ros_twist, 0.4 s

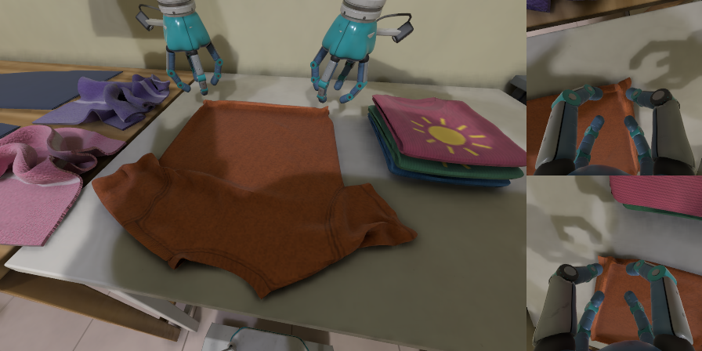R 585 -65 71, 16 7 -98, -84 54 -10, 45, tips 0 -29 123, 30 0 124, 0 29 123, -29 0 123. L 585 219 70, 14 0 -99, 83 55 12, 45, tips 0 30 123, 29 0 123, 0 -29 123, -29 0 123. Base. Head 9 46. Camera 157 12 242, 69 10 -72, 15 -99 0

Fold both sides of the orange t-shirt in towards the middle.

right_twist: {linear: {x: -0.045, y: -0.002, z: 0.045}, angular: {x: -0.09, y: 0.06, z: 0.58}}
right_gripper: {position: 0.045}
right_thumb: {thumb_x: 0.000, thumb_y: 0.000, thumb_z: 0.000}
right_index: {index_x: 0.000, index_y: 0.000, index_z: 0.000}
right_middle: {middle_x: 0.000, middle_y: 0.000, middle_z: 0.000}
right_ring: {ring_x: 0.000, ring_y: 0.000, ring_z: 0.000}
left_twist: {linear: {x: -0.046, y: 0.005, z: 0.042}, angular: {x: 0.04, y: 0.08, z: -0.60}}
left_gripper: {position: 0.045}
left_thumb: {thumb_x: 0.000, thumb_y: 0.000, thumb_z: 0.000}
left_index: {index_x: 0.000, index_y: 0.000, index_z: 0.000}
left_middle: {middle_x: 0.000, middle_y: 0.000, middle_z: 0.000}
left_ring: {ring_x: 0.000, ring_y: 0.000, ring_z: 0.000}
cmd_vel: {linear: {x: 0.000, y: 0.000}, angular: {z: 0.000}}
head: {pan: 0.00, tilt: 0.00}
